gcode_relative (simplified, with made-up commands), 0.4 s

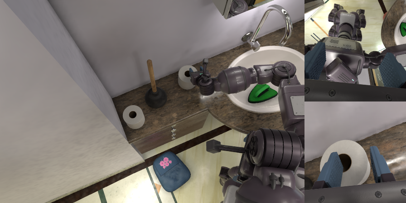R 634 -548 141, 49 -68 -54, -84 -54 -8, 49. L 385 -54 676, 0 0 -100, 0 -100 0, 94. Camera 530 89 1296, 21 -31 -93, -92 -38 -8

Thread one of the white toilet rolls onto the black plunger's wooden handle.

T1 G91 G1 X0.9 Y-1.1 Z-2.9
T2 G91 G1 X0.0 Y-0.1 Z0.0
